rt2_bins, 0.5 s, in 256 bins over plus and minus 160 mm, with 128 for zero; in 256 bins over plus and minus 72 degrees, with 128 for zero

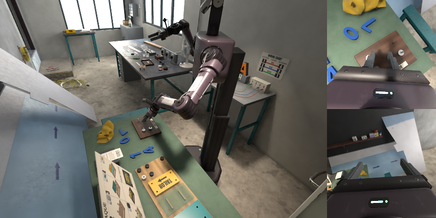R 451 -312 588, 93 23 -29, 23 -97 -2, 110. L 478 110 108, 56 -11 -82, -19 -98 0, 37. Base. Camera 334 1091 878, 0 -82 -57, -100 -2 2

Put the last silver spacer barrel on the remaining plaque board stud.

0 128 128 128 128 128 128 0 119 226 128 128 128 157 170 128 128 128
